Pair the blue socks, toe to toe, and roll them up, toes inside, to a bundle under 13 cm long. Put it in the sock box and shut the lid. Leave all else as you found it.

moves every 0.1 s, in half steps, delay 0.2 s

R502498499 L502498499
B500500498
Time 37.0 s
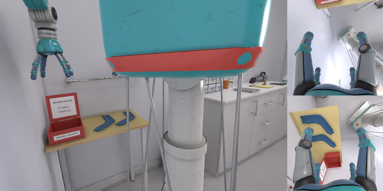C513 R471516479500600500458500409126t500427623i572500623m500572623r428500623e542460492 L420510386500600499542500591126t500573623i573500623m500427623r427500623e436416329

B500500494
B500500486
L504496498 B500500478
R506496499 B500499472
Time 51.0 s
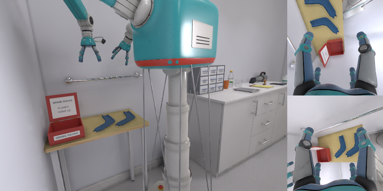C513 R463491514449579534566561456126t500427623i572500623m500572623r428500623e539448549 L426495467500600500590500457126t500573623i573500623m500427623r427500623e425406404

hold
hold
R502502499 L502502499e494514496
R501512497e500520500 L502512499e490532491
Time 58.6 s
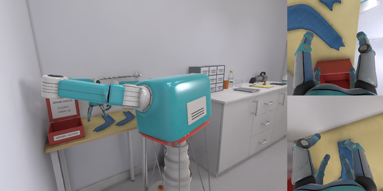C513 R423583524448579533566562458058t500447624i526500625m500518624r474500625e519544531 L426584468500600500591500460126t500573623i573500623m500427623r427500623e411522398

Rm500484492 Lt500491503i515500492m500509503r485500492
Rm500485490 Lt500470506m500519505
Rm500486490 Lt500469505m500519504
Rm500486489 Lt500474503i504500497m500519503
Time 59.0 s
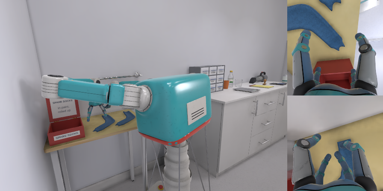C513 R423583524448579533566562458040t500447624i524500623m500500614r476500623e519544531 L426584468500600500591500460104t500555628i585500617m500438626r415500617e411522398

Rm500488488 Lt500484500m500520502
Rm500488487 Lt500490498m500519500
Rm500492489 Lt500493498m500519499
Rm500495491 Lt500493497m500514498
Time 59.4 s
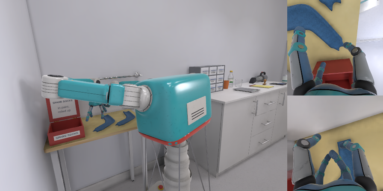C513 R423583524448579533566562458025t500447624i524500623m500486601r476500623e519544531 L426584468500600500591500460059t500533628i588500615m500460628r413500615e411522398

Rm500497493 Lt500492495m500510497
Rm500499494 Lt500493496m500508497
Rm500499494 Lm500506497
Rm500500494
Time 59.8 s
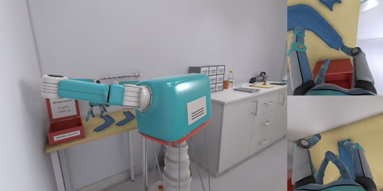C513 R423583524448579533566562458022t500447624i524500623m500482593r476500623e519544531 L426584468500600500591500460039t500525624i588500615m500472625r413500615e411522398

R502500499m500500494 L501500497m500503498
R501510497m500500494 L501510497
R501524497500502500500m500501494 L499524498
R501542497m500501495 L498542496501502502500
